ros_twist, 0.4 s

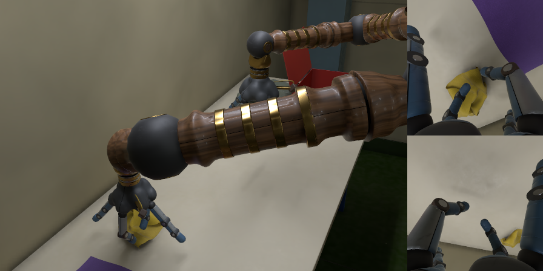R 571 -267 229, 0 0 -100, 49 87 0, 45, tips 0 -32 179, 146 0 158, 0 32 178, -146 0 157. L 765 188 59, -1 0 -100, -11 99 0, 40, tips 0 30 177, 141 0 162, 0 -29 177, -142 0 161. Base. Camera 136 910 870, 42 -77 -47, -89 -46 -4

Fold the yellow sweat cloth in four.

right_twist: {linear: {x: 0.000, y: 0.000, z: 0.000}, angular: {x: 0.00, y: 0.00, z: 0.00}}
right_gripper: {position: 0.045}
right_thumb: {thumb_x: 0.000, thumb_y: 0.000, thumb_z: 0.000}
right_index: {index_x: 0.000, index_y: 0.000, index_z: 0.000}
right_middle: {middle_x: 0.000, middle_y: 0.000, middle_z: 0.000}
right_ring: {ring_x: 0.000, ring_y: 0.000, ring_z: 0.000}
left_twist: {linear: {x: 0.007, y: -0.008, z: -0.061}, angular: {x: -0.01, y: -0.01, z: -0.10}}
left_gripper: {position: 0.042}
left_thumb: {thumb_x: 0.000, thumb_y: 0.018, thumb_z: 0.011}
left_index: {index_x: 0.007, index_y: 0.000, index_z: -0.005}
left_middle: {middle_x: 0.000, middle_y: -0.025, middle_z: 0.014}
left_ring: {ring_x: -0.004, ring_y: 0.000, ring_z: -0.003}
cmd_vel: {linear: {x: 0.000, y: 0.000}, angular: {z: 0.000}}
